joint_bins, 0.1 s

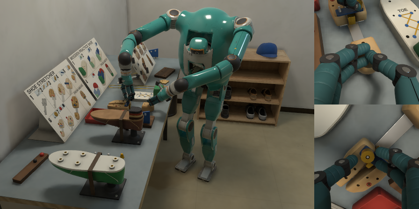R joints 75 38 -62 56 78 -85 -36, 589 -211 60, 0 1 -100, 39 92 2, 26, tips 0 -22 145, 12 21 146, -12 21 146. L joints 72 26 -69 53 -55 49 -162, 561 -70 61, 2 -79 -61, -100 -2 0, 0, tips 0 6 145, 12 -3 146, -12 -3 145. Torso joints 487. Base. Camera 1766 738 834, -74 -47 -48, -53 85 0

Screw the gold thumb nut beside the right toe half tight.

128 129 127 129 128 129 89 53 128 128 128 128 128 128 128 128 128 128 128 128 128 128 128 128 0 128 128 128 128 128 128 128 128 128 128 128 128 128
